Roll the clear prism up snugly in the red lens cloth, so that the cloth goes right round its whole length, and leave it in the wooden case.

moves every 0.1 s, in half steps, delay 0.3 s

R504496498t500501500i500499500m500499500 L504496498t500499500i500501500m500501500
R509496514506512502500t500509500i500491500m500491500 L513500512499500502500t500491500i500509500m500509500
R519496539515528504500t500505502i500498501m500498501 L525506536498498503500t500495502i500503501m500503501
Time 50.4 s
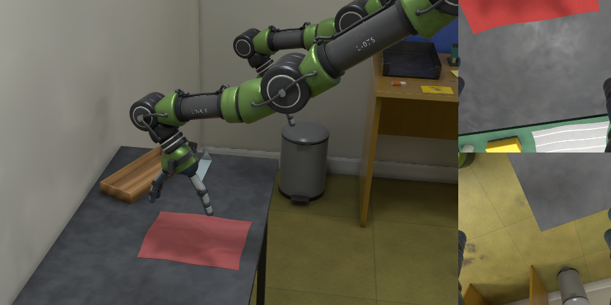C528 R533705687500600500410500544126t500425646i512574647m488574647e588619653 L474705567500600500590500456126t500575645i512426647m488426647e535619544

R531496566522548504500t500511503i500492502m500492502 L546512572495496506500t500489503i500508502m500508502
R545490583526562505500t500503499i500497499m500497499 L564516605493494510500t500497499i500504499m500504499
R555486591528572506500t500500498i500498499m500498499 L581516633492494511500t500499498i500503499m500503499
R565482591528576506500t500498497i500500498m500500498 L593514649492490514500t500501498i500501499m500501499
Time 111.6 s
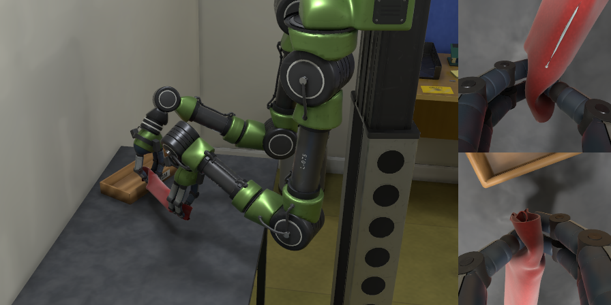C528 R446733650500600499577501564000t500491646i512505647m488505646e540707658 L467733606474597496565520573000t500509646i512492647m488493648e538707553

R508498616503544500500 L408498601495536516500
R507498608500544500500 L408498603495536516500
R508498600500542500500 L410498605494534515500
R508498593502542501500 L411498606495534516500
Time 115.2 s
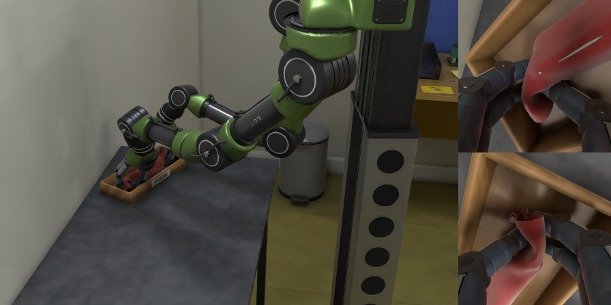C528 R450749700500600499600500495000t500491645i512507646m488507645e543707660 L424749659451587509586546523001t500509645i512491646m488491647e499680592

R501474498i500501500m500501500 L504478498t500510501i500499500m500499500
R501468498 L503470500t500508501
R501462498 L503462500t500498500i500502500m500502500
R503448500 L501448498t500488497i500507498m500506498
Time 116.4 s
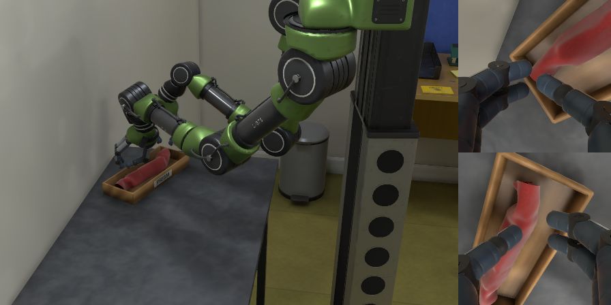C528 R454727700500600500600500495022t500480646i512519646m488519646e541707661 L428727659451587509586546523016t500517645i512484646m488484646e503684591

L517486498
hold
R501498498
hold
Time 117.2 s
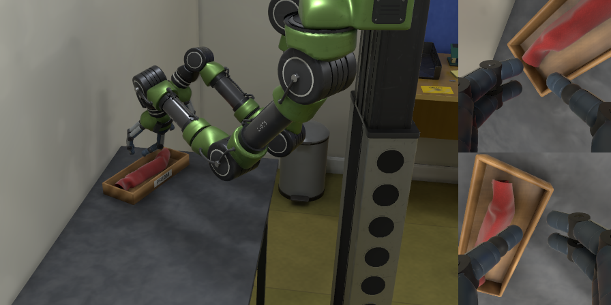C528 R462719700500600499600500495022t500480646i512519646m488519646e543707660 L437718659451587508586546523022t500520646i512481647m488481647e506686590

hold
L502496497
hold
hold
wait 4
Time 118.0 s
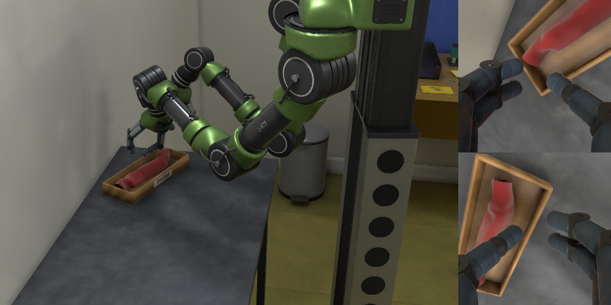C528 R462718700500600499600500495022t500480646i512519646m488519646e543707660 L437718659451587508586546523022t500520646i512481647m488481647e506686590

hold
hold
hold
hold
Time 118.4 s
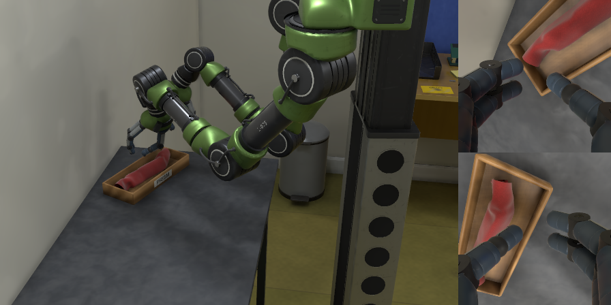C528 R462719700500600499600500495022t500480646i512519646m488519646e543707660 L437718659451587508586546523022t500520646i512481647m488481647e506686590

hold
hold
hold
hold
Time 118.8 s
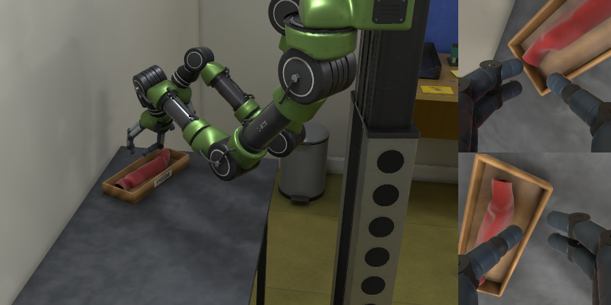C528 R462719700500600499600500495022t500480646i512519646m488519646e543707660 L437718659451587508586546523022t500520646i512481647m488481647e506686590

done
